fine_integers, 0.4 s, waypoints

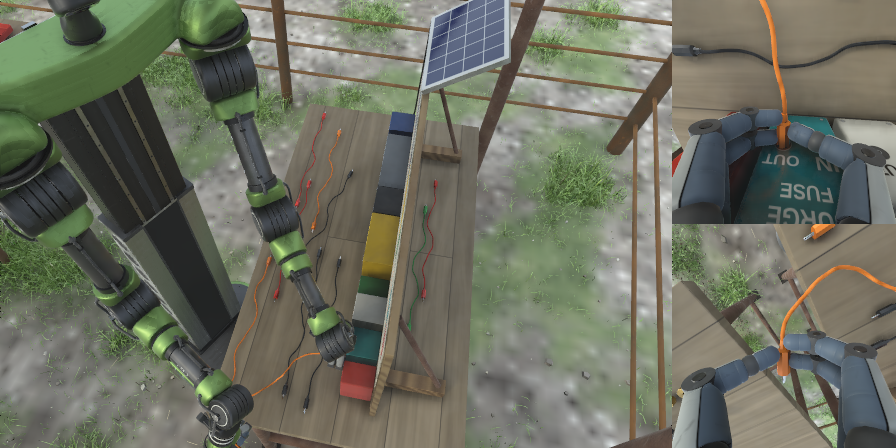R 478 -286 927, -1 10 -99, -7 99 10, 5, tips 0 -13 127, 12 8 130, -12 11 131. L 533 70 901, 4 -9 -100, -40 91 -9, 5, tips 0 12 127, 12 -10 130, -12 -11 131. Base. Camera 808 -289 2248, -35 43 -83, 77 63 0
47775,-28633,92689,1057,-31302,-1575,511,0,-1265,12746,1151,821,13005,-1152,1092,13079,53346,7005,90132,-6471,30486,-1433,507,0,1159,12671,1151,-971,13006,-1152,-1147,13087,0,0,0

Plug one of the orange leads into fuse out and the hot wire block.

47666,-28490,92811,1265,-31317,-1661,0,0,-577,12404,1151,267,12704,-1151,205,12587,53319,6931,90050,-6542,30421,-1492,2115,0,2096,12976,1152,-1996,13086,-1151,-1993,13072,5,23,1
